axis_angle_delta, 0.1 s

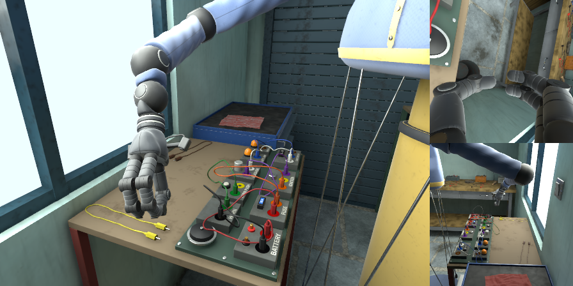R 679 161 143, -2 67 -74, 25 72 64, 18, tips 0 -22 159, 15 20 160, -15 19 160. Base. Camera 600 581 453, -10 -93 -36, -99 10 1

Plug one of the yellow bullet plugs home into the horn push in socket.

position: 0.1 -3.0 0.2; rotation: -0.28 0.96 0.00 8.2; gripper: 1.8; thumb: 0.0 0.0 0.0; index: 0.0 0.1 0.0; middle: 0.0 0.0 0.0
base: 0.0 0.0 0.0
